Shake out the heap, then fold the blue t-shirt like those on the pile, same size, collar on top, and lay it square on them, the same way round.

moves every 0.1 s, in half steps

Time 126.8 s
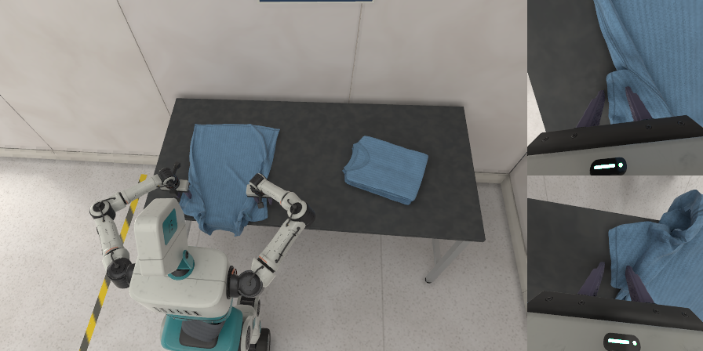C559 R458939469501599515401499512050e501842406 L358938482503599515599499488049e296864427

hold
hold
hold
hold
R501512497 L499512498
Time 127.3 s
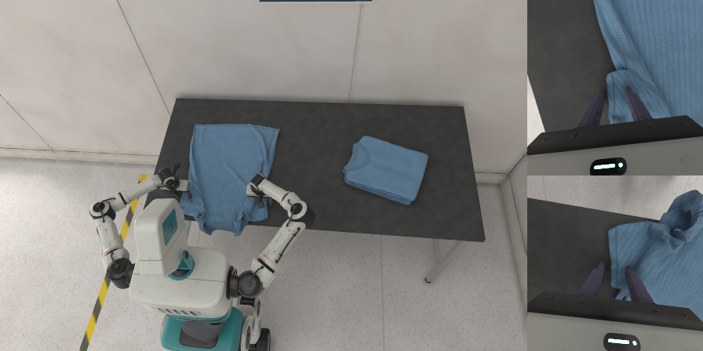C559 R458939469501599515401499512050e501842406 L358938482503599514599499488049e296864427

R502508499 L499508498
R502506499
hold
L500506500
hold
R499506498499498498493 L499508498498500501494
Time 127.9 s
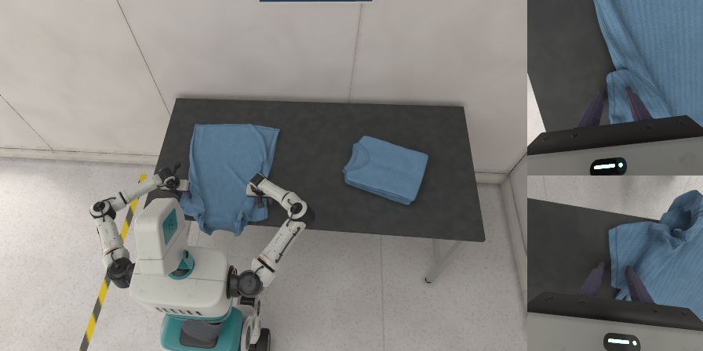C559 R458939469501599514401499512050e501842406 L358938482503599514599499488050e297864427

hold
R502506499499500498500
L499506498501500502497
R502506499
